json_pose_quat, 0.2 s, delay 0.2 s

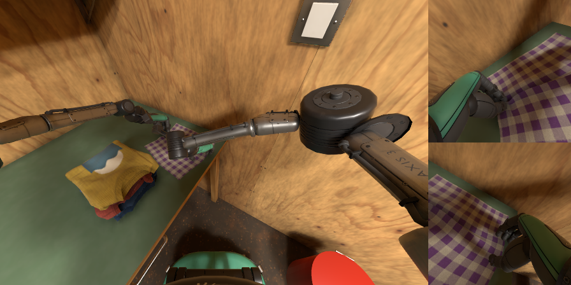R 502 67 826, 11 8 -99, 83 -56 4, 39, tips 15 19 125, 21 74 126, 4 74 125, -13 74 122, -28 77 109. L 626 226 817, -7 -11 -99, -83 56 0, 0, tips 15 -40 125, 22 -52 126, 4 -53 125, -13 -47 122, -28 -49 109. Base. Head 0 40. Camera 139 0 1292, 68 0 -74, 0 -100 0
{"right": {"position": [0.502, 0.067, 0.826], "rotation": [0.011, -0.880, -0.469, -0.069], "gripper": 0.039, "thumb": [0.015, 0.019, 0.125], "index": [0.021, 0.074, 0.126], "middle": [0.004, 0.074, 0.125], "ring": [-0.013, 0.074, 0.122], "little": [-0.028, 0.077, 0.109]}, "left": {"position": [0.626, 0.226, 0.817], "rotation": [0.059, 0.470, -0.880, 0.032], "gripper": 0.000, "thumb": [0.015, -0.040, 0.125], "index": [0.022, -0.052, 0.126], "middle": [0.004, -0.053, 0.125], "ring": [-0.013, -0.047, 0.122], "little": [-0.028, -0.049, 0.109]}, "base": [0.000, 0.000, 0.000], "head": [0.001, 0.701]}

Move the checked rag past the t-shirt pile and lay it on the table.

{"right": {"position": [0.501, 0.068, 0.817], "thumb": [0.015, 0.019, 0.124], "index": [0.021, 0.073, 0.125], "middle": [0.004, 0.075, 0.125], "little": [-0.028, 0.076, 0.110]}, "left": {"position": [0.625, 0.227, 0.813], "rotation": [0.061, 0.470, -0.880, 0.031], "gripper": 0.001, "thumb": [0.019, -0.074, 0.108], "index": [0.019, -0.032, 0.117], "middle": [0.004, -0.044, 0.121], "ring": [-0.013, -0.048, 0.122]}}
